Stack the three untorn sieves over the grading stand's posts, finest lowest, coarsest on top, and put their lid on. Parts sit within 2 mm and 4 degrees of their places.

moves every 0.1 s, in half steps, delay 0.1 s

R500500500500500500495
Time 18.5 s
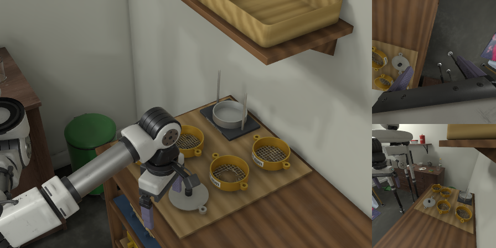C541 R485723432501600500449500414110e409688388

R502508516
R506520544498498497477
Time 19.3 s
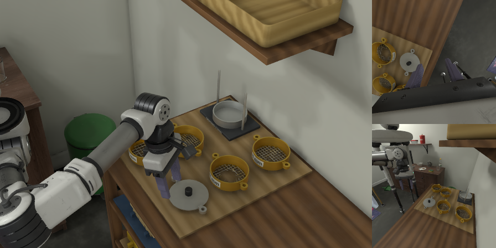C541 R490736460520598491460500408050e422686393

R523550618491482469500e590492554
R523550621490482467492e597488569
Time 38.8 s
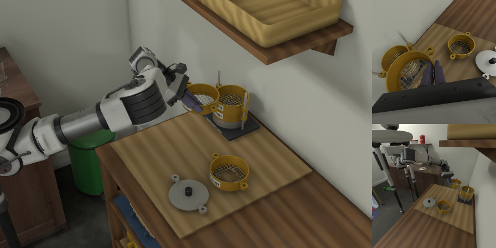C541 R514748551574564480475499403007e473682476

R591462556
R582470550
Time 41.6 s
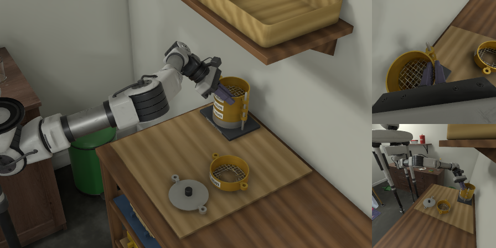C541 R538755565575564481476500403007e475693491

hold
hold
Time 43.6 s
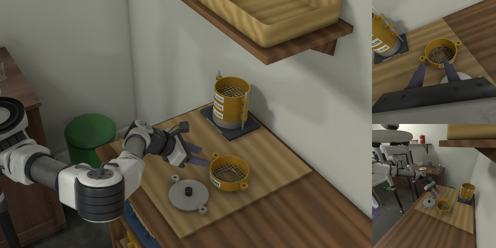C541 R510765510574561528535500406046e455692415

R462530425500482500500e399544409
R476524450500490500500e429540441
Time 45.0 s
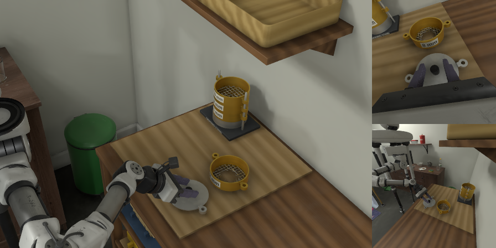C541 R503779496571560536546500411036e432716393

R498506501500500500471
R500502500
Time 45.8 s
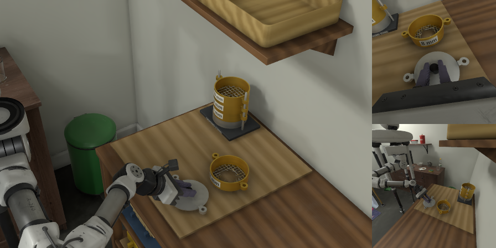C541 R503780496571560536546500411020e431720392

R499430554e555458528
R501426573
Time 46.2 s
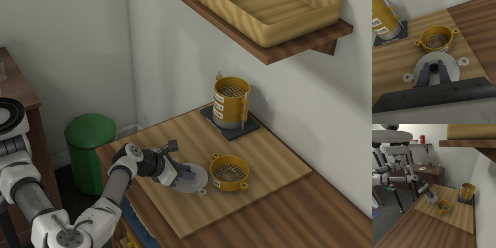C541 R503768505571561536546500411020e440714398

R519440594e585472581
R522444594502502499500e580476587
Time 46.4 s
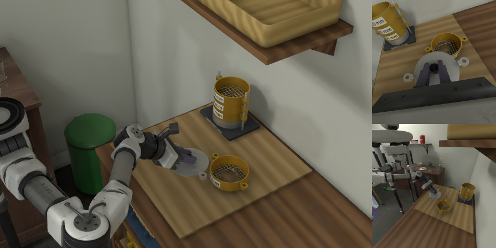C541 R504761515571561536546500411020e449710405

R528446595e573474590
R532450594e563472591
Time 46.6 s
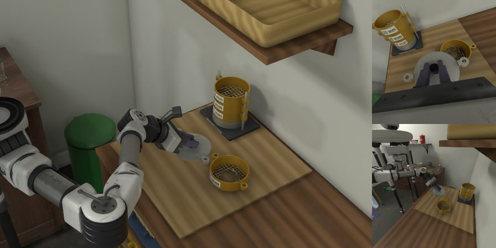C541 R506756524571561536545500411020e458707414

R539454593
R542456594
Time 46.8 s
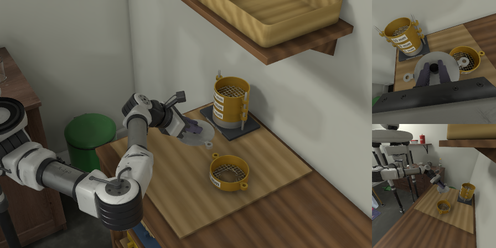C541 R509751534571561536545500411020e465705424

R547460593
R548462592500502500500
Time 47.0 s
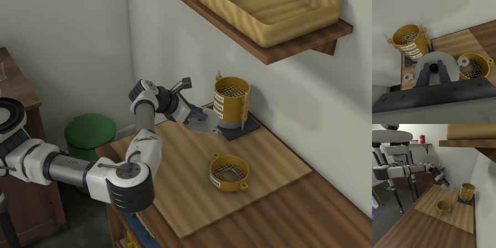C541 R514746544571561536545500411020e470703433

R553466591e531484595
R557468590e524484593
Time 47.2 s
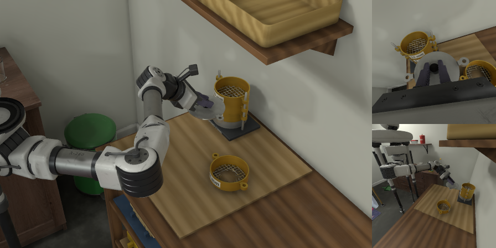C541 R519743554571561535544500410020e473701443

R561472589502500499500e519490589
R565476584
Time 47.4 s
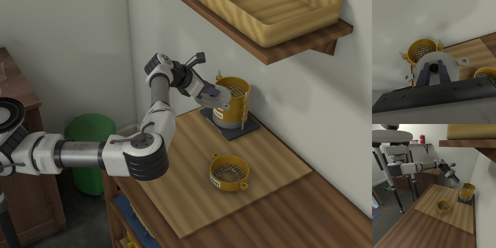C541 R524739563571561535544500410020e476700453

R560484570
R552490554
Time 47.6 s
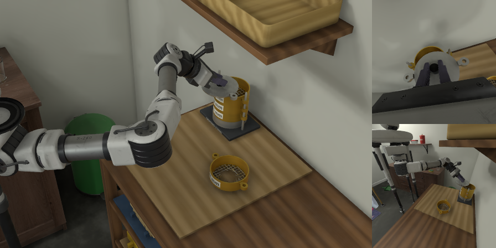C541 R531737572571561535544500410020e478699462

R539496533
R525498516
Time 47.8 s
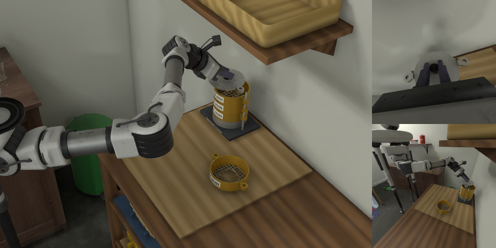C541 R536736578572561535544500410020e478700469

R514502505
R507500502
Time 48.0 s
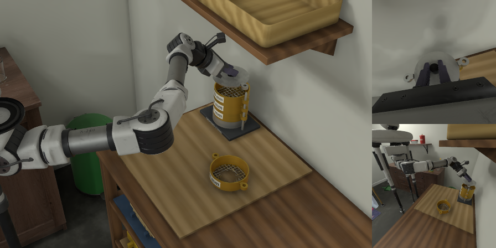C541 R539736581572560535544500410020e478700472

hold
hold
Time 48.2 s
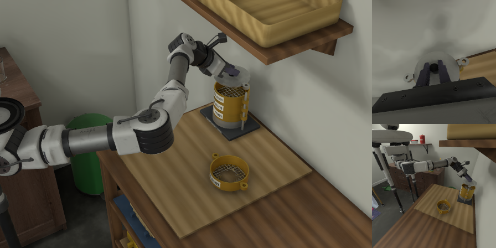C541 R540736581572560535544500410020e478700472

R500500500
hold
R500502500
R500508497
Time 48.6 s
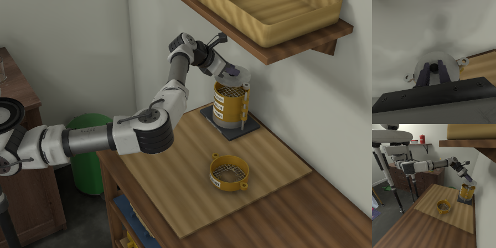C541 R540736581572560535544500410020e478701472

R502516496
R503520498
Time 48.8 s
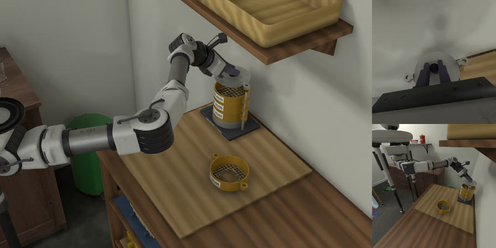C541 R540736581572560535544500410020e478701472

R502520499
R500522500
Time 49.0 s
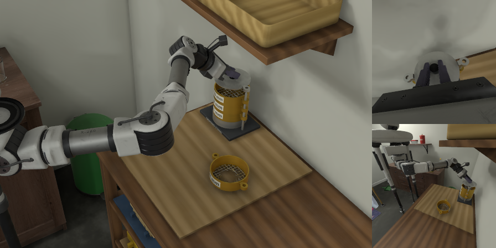C541 R540739581572560535544500410020e479702472

R498524501
R498524501
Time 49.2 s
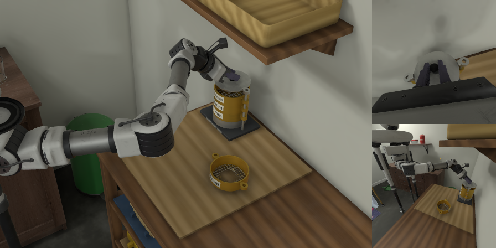C541 R540741581572560535544500410020e479703472

R500520500
R500516500
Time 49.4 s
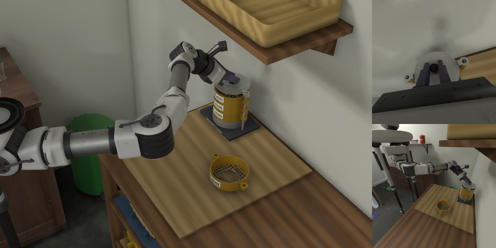C541 R540744581572560535544500410020e479705472

R500512500
R500506500
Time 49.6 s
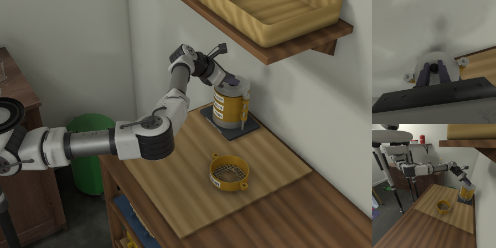C541 R540746581572560535544500410020e479706472

hold
hold
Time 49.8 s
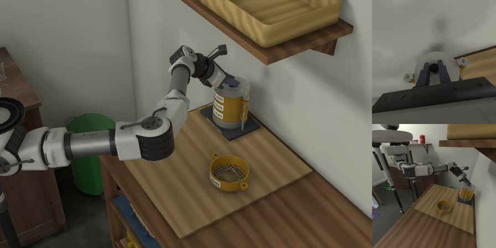C541 R540746581572560535544500410020e479706472

R499500498500502500529
hold
R500500500500500500500
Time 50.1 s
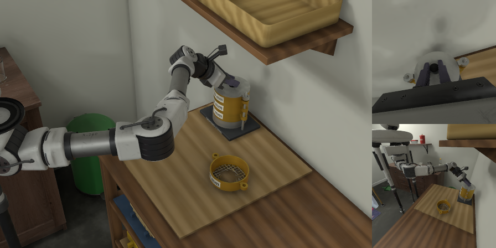C541 R540746581572560534543500410020e479706472

hold
R500500500
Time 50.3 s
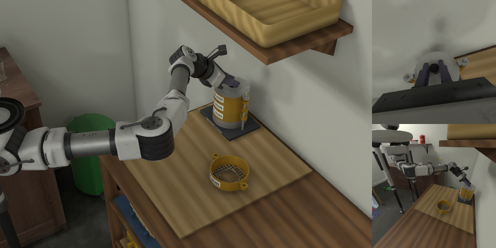C541 R540746581572560534543500410031e479706472

hold
R496496498500500500530
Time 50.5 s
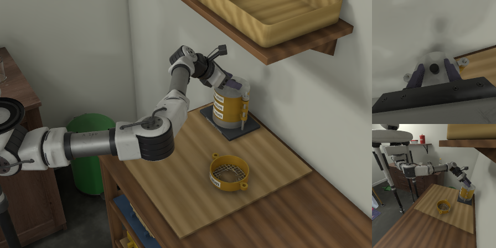C541 R540746581572560534543500410049e479706472

R480480490
R460462481
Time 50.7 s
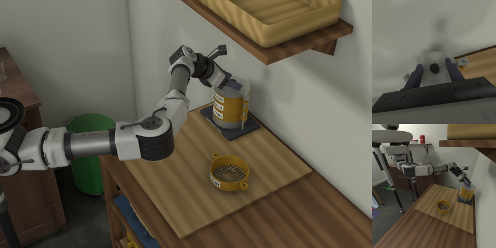C541 R540746581572560534543500410063e479706472

R433452469e493462462
R417456461e490460452
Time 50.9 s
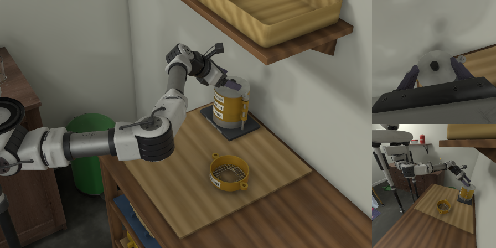C541 R536743579572560535543500410079e479704469

R415466459
R427478465
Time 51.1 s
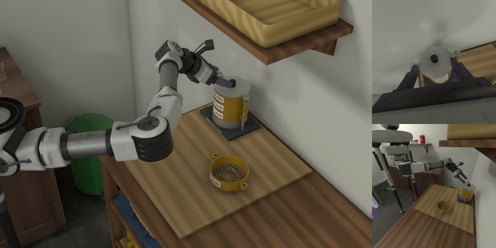C541 R528738575572560535543500410079e478700464

R449486476
R469494486
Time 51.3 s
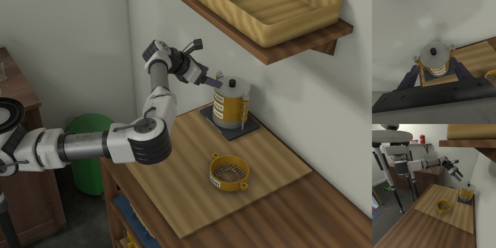C541 R520735571572560535543500410079e477697460

R484498492
R492500496
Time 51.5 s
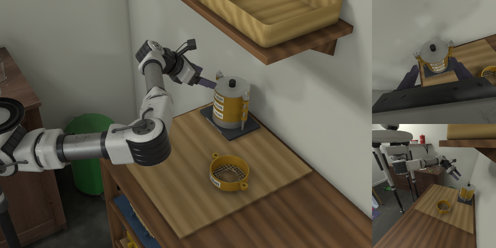C541 R517734569572560535543500410079e477697459

hold
hold
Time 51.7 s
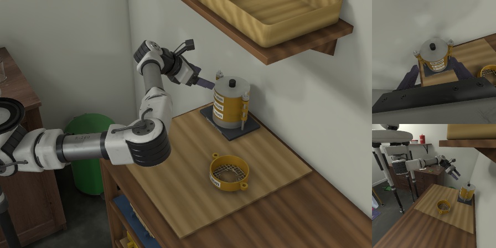C541 R516734569572560535543500410079e476697458

hold
hold
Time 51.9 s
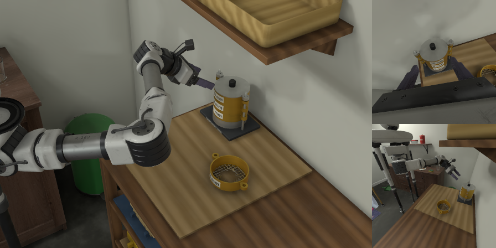C541 R516734569572560535543500410079e476697458

hold
hold
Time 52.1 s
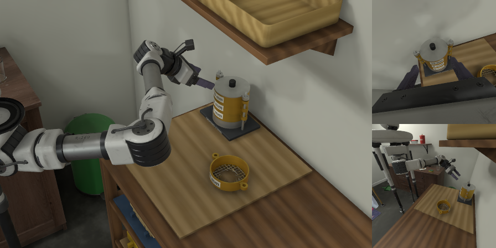C541 R516734569572560535543500410079e476697458

hold
hold
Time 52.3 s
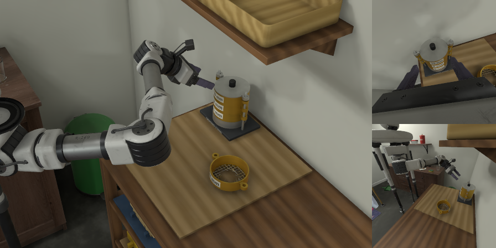C541 R516734569572560535543500410079e476697458

hold
hold
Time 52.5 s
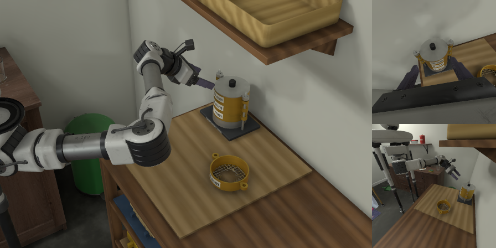C541 R516734569572560535543500410079e476697458

done
